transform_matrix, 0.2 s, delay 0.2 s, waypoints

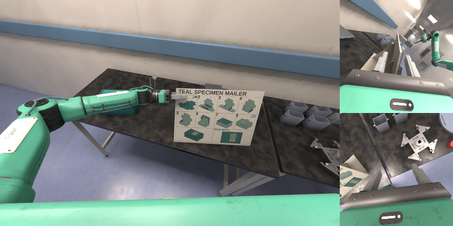R 327 -664 301, 35 -21 -91, -56 -83 -3, 80. L 607 -87 234, -5 -100 4, -86 6 50, 45. Base. Head -1 49. Camera 132 -5 649, 66 -2 -75, -3 -100 0
right matrix: 0.750 -0.558 0.355 0.327 -0.518 -0.829 -0.210 -0.664 0.412 -0.026 -0.911 0.301; gripper: 0.080
left matrix: 0.503 -0.863 -0.046 0.607 0.016 0.062 -0.998 -0.087 0.864 0.501 0.045 0.234; gripper: 0.045
base: 0.000 0.000 0.000
head: -0.026 0.851

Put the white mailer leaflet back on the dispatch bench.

right matrix: 0.752 -0.556 0.355 0.327 -0.516 -0.831 -0.208 -0.664 0.410 -0.027 -0.912 0.301
left matrix: 0.491 -0.870 -0.049 0.608 0.018 0.066 -0.998 -0.047 0.871 0.489 0.048 0.234
base: -0.001 -0.001 0.000
